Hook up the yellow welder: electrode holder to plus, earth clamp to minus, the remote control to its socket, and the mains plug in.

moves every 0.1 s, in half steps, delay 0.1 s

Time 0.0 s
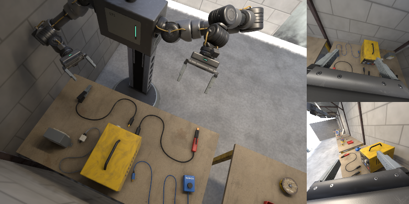C564 R436708390571516432431498427110e351733474 L558662350464557426410500543110e631644433

hold
B500500504
B499500514
B497500527
L505500503 B495500540
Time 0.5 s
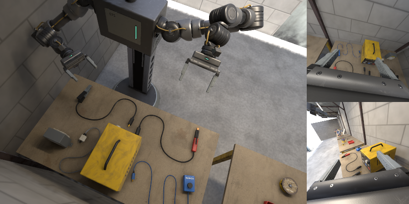C564 R439708388574516435434498425110e352733469 L563662353468557424408500540110e633644439

B495500552
R507498502 B494500561
L502500501 B493500567
B493500571
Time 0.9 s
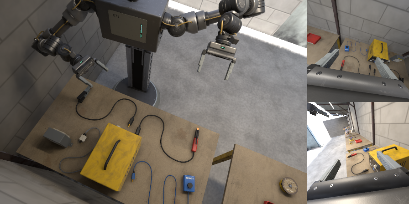C564 R460708383585516449449498414110e360733446 L588662370482557420403500523110e641645468

B493499574
B492499572
B492500568
B494500563
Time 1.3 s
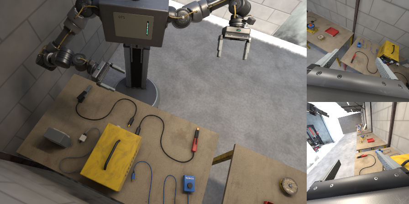C564 R485708381594516469469497405110e373733421 L613662397499557418400500501110e643645504

B495500556
B495500545
L497500497 B496500532
R496500499 B498500519
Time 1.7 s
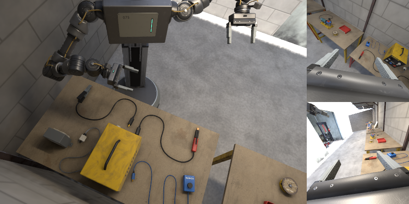C564 R502708383597516482483497402110e385733406 L625662417511557418401500487110e640645526

L497500497
L496500495
hold
hold
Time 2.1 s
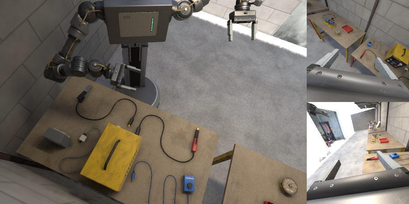C564 R502708383597516484484498401110e386733405 L626662418512557419401500485110e639644528

hold
hold
hold
hold
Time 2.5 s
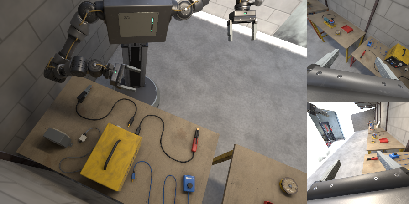C564 R502708383597516484484497401110e386733405 L626662418512557419401500485110e639644528

R499510498509500503500 L495520491501504504500
R499522496521498506495 L492544481502510506494
R500536494535498510500 L491572469505514509500
R502548493546498515491 L487590458506518513495
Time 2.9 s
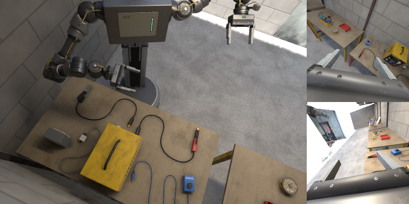C564 R502712382597522487484510402107e385731404 L624670415505558419400497491104e644651524

R500558494555498521500 L478606448507520515500
R498564492558498524496 L470614442507522517495
R495566491557500529500 L460612439507522515500
R493570492556504533495 L453608435504520513496
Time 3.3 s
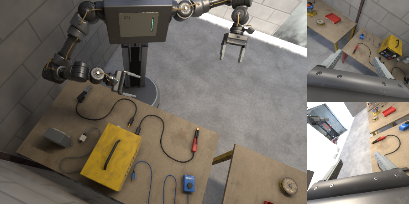C564 R502725381591540500480545413097e388726399 L619693403486562422401486506095e653668511

R493572490552510539500 L446604435503518510500
R495576489549514544495e537458457 L441602432504516507496
R494576487542520550500e533436452 L439598431504512507500
R491578486535524552495e535418450 L436596430504512505496
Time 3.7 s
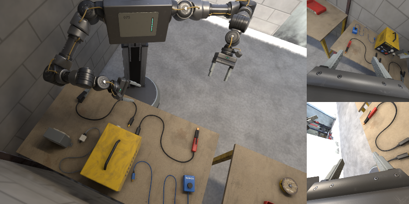C564 R501740379576564511456563436087e395717391 L607714389473563427404479517087e657685491

R488578483525532555500e542414452 L433590431503510503500
R486578483515538556495e557418453 L425588433504510501496
R486578481506542555500e568420456 L421584434506508498500
R487578479497546553495e584422460 L419582433508508498496
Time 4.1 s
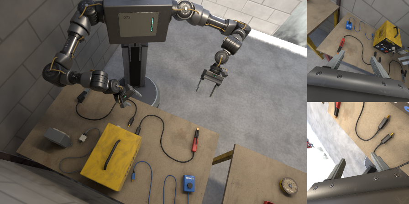C564 R499757375548587504421546460077e406701381 L592733375467565431405477524079e652705468

R487576477488550550500e598428466 L416578432507506496500
R487572477478554544495e613438474 L414576432508506493496
R487568477470554539500e624450481 L413574435508504491500
R487564477464552532497e642456492 L411572435509504489496
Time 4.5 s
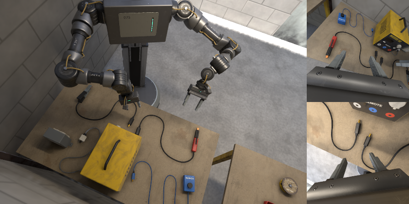C564 R496772370516597480401514490067e428688376 L574749360467570437406480527071e638719446

R489558478461548524500e649464502 L410570438510504484500
R492554480460542519500e649484515 L406566439510502484496
R493558485466532512500e622518523 L405566441511500482500
R495560491476522510500 L406564445511500480497
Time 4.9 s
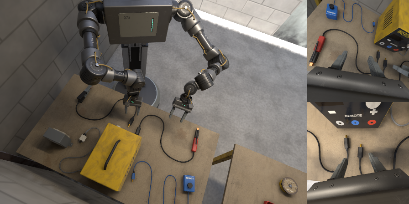C564 R494784365493588453402501518064e456685378 L555764347474578443405488528063e618725426

R495554497487512506500 L411562450511500480500
R496542501494506502497 L421562455509500483500
R499522502498502501497 L444560467506498486500
R501508504500500500497 L466556479503498491500
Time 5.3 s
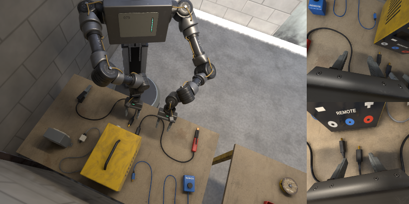C564 R493793364487585448403500524061e463693381 L538777338484584449404498528060e598726413

L487546491
L498536499
L500520500
hold
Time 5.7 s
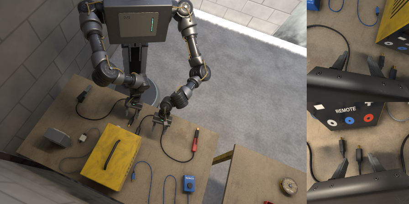C564 R494793365487585448403500524061e462693381 L537785337485585449404500527060e594729413

hold
hold
hold
R499514496
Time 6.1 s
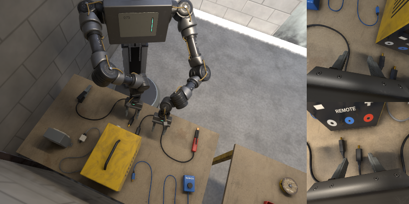C564 R494793365488585448403500524061e462693381 L537785337485585449404500527060e594729413

R498530492
R495544491
R495548489
R495546491
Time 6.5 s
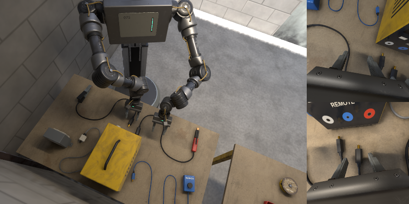C564 R493801363487585448403500524061e462699381 L537785337485585449404500527060e594729413

R497538490
R498528492e484532503
R497520497e482530501
R498510499 L500500500
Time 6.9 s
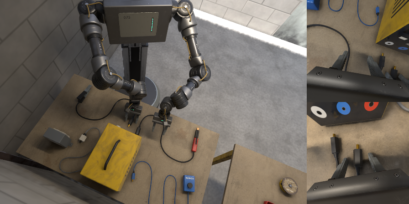C564 R493807361487585448403500524061e459706382 L537785337485585449404500527060e594729413

hold
R500500500500498500460
R500500500500500500460
R500500500500500500460
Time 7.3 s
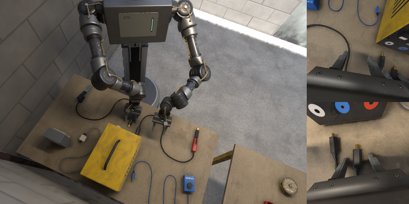C564 R492808361488585448403500523051e459706382 L537785337485585449404500527060e595729413

R500500500500500500460
R500500500500500500463
hold
hold
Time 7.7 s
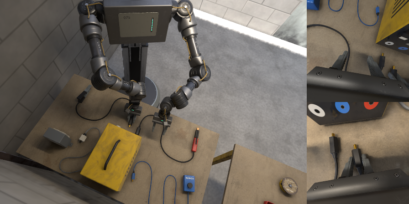C564 R492808361487585448403500524025e459706382 L537785337485585449404500527060e595729413

hold
R492480502
R483458507 L498500501
R465436515 L485500507
R444430523500502500500e469434480 L467500514
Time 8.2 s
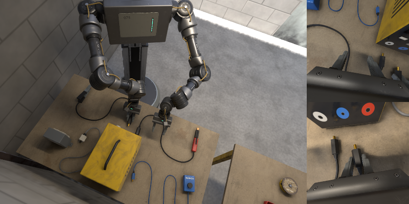C564 R489800363488585448403500523025e456701380 L536785337485585449404500527060e594729413

R415440530500504500500e464432484 L442504522
R392458537501506502500e449448484 L425508527
R381476543e440468487 L412516533
R379486543500504500500e451468492 L410522534
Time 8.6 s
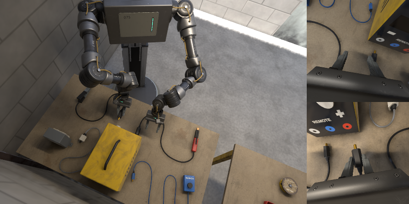C564 R469790370486585448403500526025e445690377 L522786342485585449404500527060e585732412

R385492542500504500500e450480494 L420526531
R397492538501504502500e446492496 L439524525
R414494533501504502500e449502497 L456520520
R430494526e456502499 L469516514
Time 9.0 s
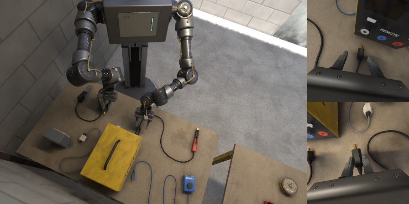C564 R448789377485585449404501528025e435687376 L508791348485585449404500527060e576736412

R447496518501502502500e468500497 L485510507
R466496512501502502500
R483498507 L500500500
hold
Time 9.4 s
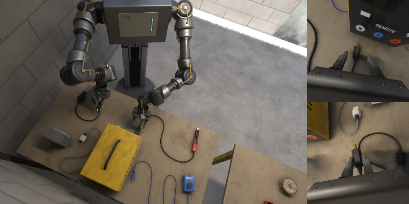C564 R440788380484585449405500530025e430688376 L506793348485585449404500527060e574737412

hold
hold
L499514496
L500530492
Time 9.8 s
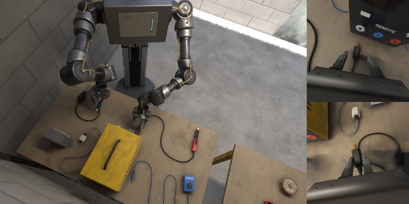C564 R439788380484585449405500530025e430688376 L506794348485585449404500527060e574737412

R500500500 L499542490
L499546490
L497546490
L498540492
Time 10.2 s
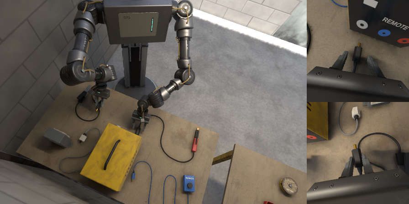C564 R439788380484585449405500530025e430688376 L505803346485585449404500527060e572738413

L498528494
L499520496
hold
hold
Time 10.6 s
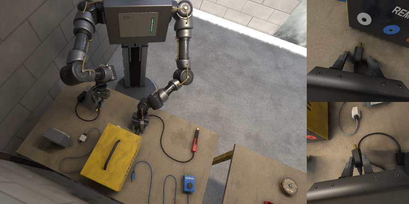C564 R439788380484585449405500530025e430688376 L505807345485585449404500527060e571739413

hold
L500500500500502500460
L500500500500502500460
L500500500500500500460
L498500501500500500460
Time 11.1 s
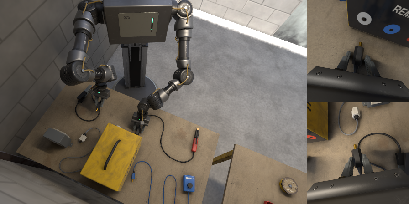C564 R439788380484585449405500530025e430688376 L505807345485585449404500528030e571739413

L498500501500500500471
hold
hold
hold
L491480505
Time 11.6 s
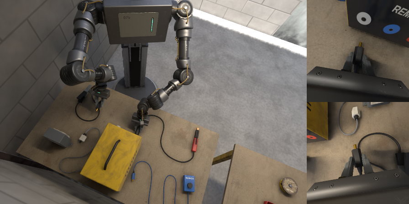C564 R439788380484585449405500530025e430688376 L505807345485585449404500528025e571739413

L478458511500502500500
L455438518500506500500
L437436528500508500500
L420454533499510498500
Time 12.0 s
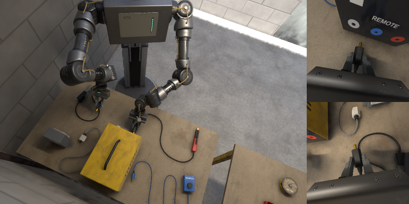C564 R439788380484585449405500530025e430688376 L497797348483585450405499531025e568737412

L411478536499510498500
L418498525502508499500
L433506512502508499500
L457506496
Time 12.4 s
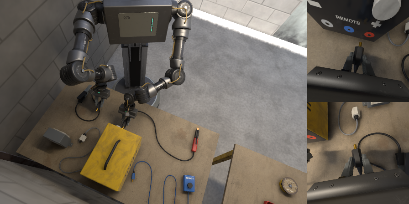C564 R439788380484585449405500530025e430688376 L480795353481585451407500537025e555736411

L477502486
L490500488
hold
hold
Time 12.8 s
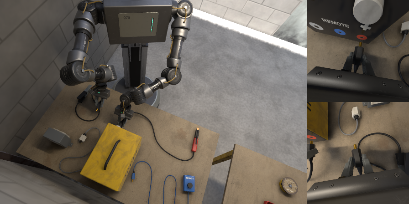C564 R439788380484585449405500530025e430688376 L477796351480585451407500538025e551734410

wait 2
L498500494
L496498489499502502500
L494498487
L494498487500500500500
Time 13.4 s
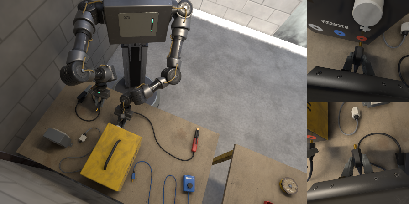C564 R439788380484585449405500530025e430688376 L476796350479585451408500539025e551733410

L494498487
L493498485
L493500483
L492498481
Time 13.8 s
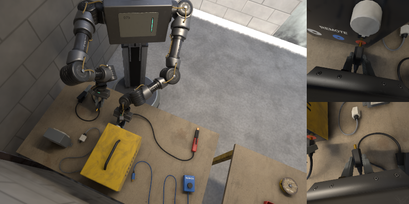C564 R439788380484585449405500530025e430688376 L475795347480585451408500539025e548731409

L488500474
L486500469
L485500465
L485500465
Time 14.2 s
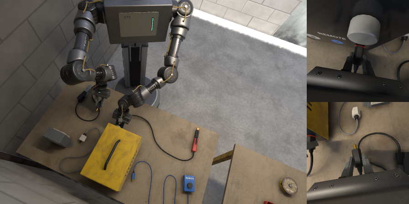C564 R440788381484585449405500530025e430688376 L474795344480586452408500539025e543729408

hold
hold
R493508490 L489500478
L495500491
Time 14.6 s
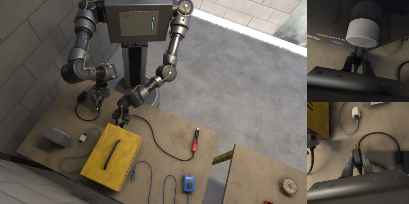C564 R440788381484584449404500530025e430688376 L474795344481586453408501539025e542728408

L498500499
R501500498 L502498506
R502498499 L502498506
hold
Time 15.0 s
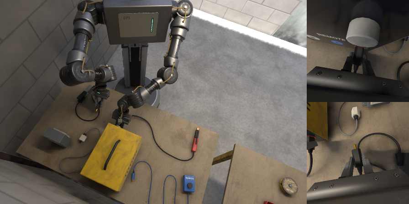C564 R439788380484585449405500530025e430688376 L474796344480585452408500539025e546730408

R501498502 L502498506
hold
hold
L501498504500500500520
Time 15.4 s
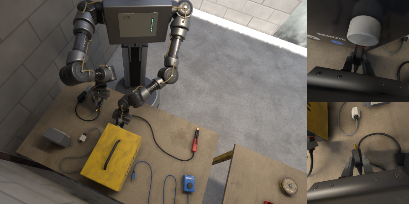C564 R439788380484585449405500530025e430688376 L474796344480585451408500539025e546730408

L499498502
hold
L501496502
L504486505
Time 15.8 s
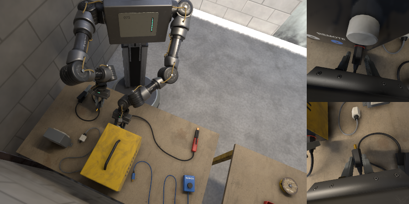C564 R439788380484585449405500530025e430688376 L474795344480585451408500539045e546730408

L506472513
L515452523e529508499
R502498501 L534442527500498500504
R519494492 L570452516500496500500
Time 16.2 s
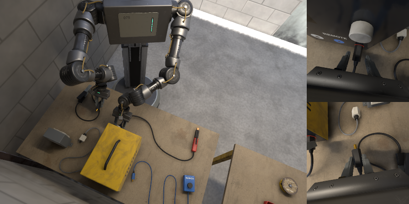C564 R439788380484585449405500530025e430688376 L476788348480585451408500538045e551731408

R538490480500502500500 L602470500500496500508
R563490466 L622490488500494500500
R583492456500504500500 L628500481502492499504
R597494449 L628502480502492499500
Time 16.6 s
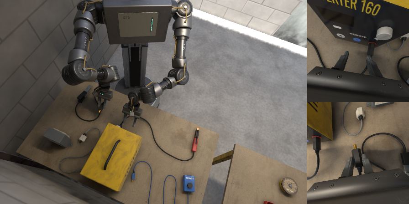C564 R449787375483585450405500531025e436684375 L497783347481584450406500535057e570733409

R604494445500504500500 L626502480500494500503
R608494442500504500500e568490504 L626502480500494500500
R610496441499504498500e570492510 L626502482500494500504
R611496441499504498500 L626502480500492500500
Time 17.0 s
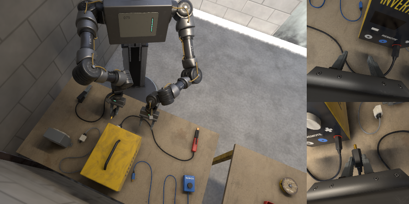C564 R470786364481585450406499534025e450683377 L523783343484585450405500531064e589732413

R610496441500504500500 L624502481500492500504e576494531
R608498442500504500500 L624502481500494500500e572492530
R604502443 L624502481500494500504e570488531
R592518451498502499500e569542527 L626502480500494500500
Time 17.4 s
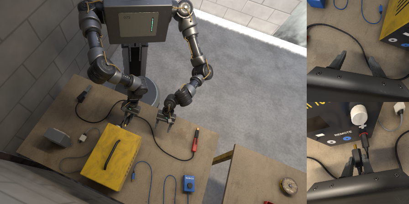C564 R493786351480585451407499537025e466685381 L549784340486585449403500526072e605730419

R575534458498502499500e554562527 L624500481500492500504
R548544464e534570523 L622502481499492498500
R525540465499502498500e522562518 L621500479499494498503
R505528469e505542509 L612500482500494500500
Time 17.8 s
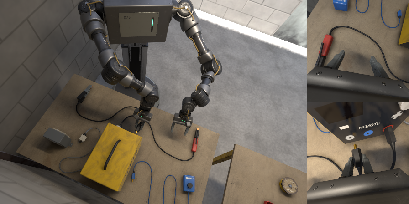C564 R507792343479585451408500539025e475698386 L575784336489585448402500521079e616726425

R495514476e496524501 L602500483500494500500
R492504488e495510497 L586502488500494500500
Re498504499 L570500489500496500503
R498500501 L552498492
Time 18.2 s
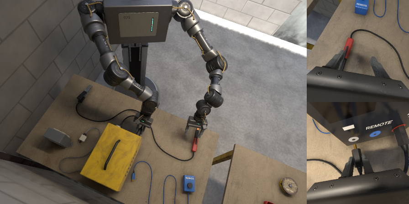C564 R507795339480585451408500539025e474701387 L595784333491585448401500517082e622723428

L536498495499498498500
L518500499
hold
hold
